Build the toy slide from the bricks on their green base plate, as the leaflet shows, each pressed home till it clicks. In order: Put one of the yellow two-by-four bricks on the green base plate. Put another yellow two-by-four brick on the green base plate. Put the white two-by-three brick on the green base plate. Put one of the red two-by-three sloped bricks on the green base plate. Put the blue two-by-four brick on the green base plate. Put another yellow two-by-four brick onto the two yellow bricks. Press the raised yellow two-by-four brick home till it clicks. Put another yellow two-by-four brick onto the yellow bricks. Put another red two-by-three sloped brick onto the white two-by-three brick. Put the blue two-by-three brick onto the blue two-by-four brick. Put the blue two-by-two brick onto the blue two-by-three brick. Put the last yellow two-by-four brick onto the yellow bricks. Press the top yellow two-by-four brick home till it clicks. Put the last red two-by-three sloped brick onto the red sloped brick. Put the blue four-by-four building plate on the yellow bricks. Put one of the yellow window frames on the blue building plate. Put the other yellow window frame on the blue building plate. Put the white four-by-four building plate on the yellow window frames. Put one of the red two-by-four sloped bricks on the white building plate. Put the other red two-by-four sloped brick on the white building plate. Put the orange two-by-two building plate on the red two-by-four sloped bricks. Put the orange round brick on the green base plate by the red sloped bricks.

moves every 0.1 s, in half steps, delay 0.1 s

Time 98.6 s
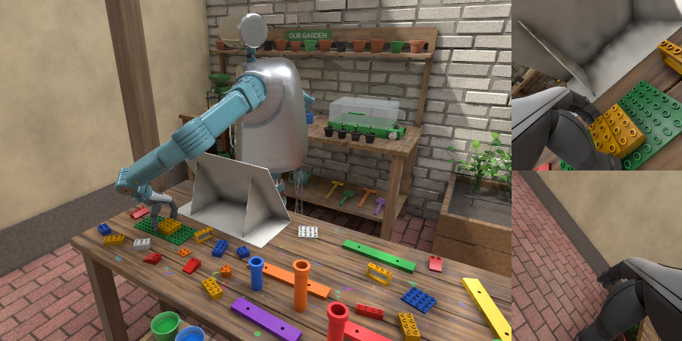C523 R499610737500600500405500532096t515488623i521606624m504606625e560589678 L416656501500600498445499417057t515493625i524421625m507421625e455570468

L499502497
L499508497
L500514500
L501520498
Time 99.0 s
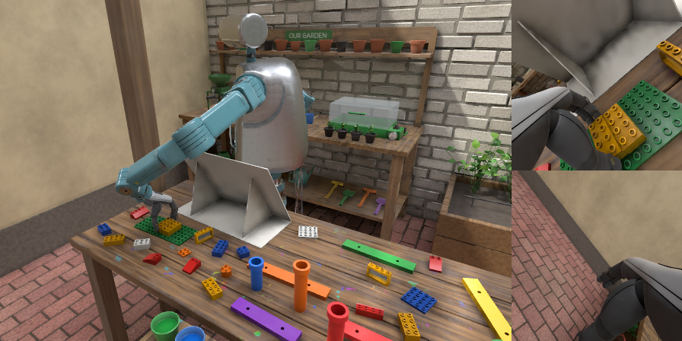C523 R499610737500600500405500532096t515488623i521606624m504606625e560589678 L416657501500600499445499417057t515493625i524421625m507421625e455570468

L499526497
L500526496498500499500
hold
hold
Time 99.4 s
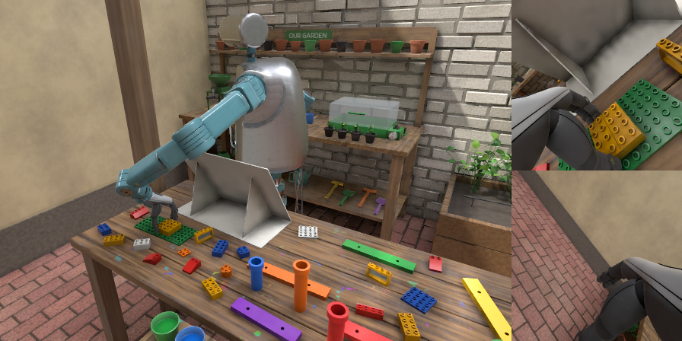C523 R499611737500600500405500532096t515488623i521606624m504606625e560589678 L416658501500600498445499416057t515493625i524421625m507421625e455570468

L500524496501500503500
L500526496
hold
L501526498496500498500
